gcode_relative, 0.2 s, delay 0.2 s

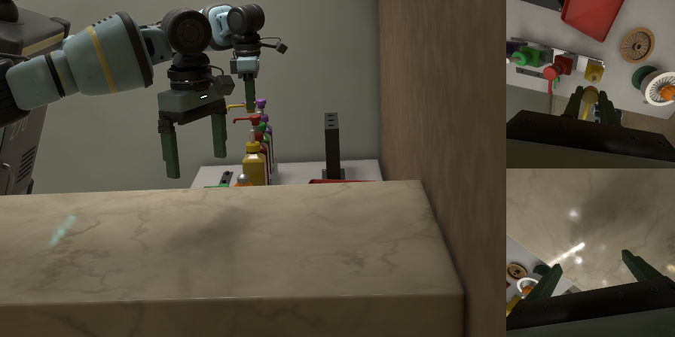R 552 -420 358, 0 1 -100, -50 -86 0, 110. L 571 296 295, -1 2 -100, 2 -100 -2, 29. Base. Camera 769 -1621 705, -10 95 -29, 99 9 -7

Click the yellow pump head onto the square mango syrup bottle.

T2 G91 G1 X0.8 Y-3.2 Z-18.2 A-0.5 B-0.1 C-0.5 S20.1
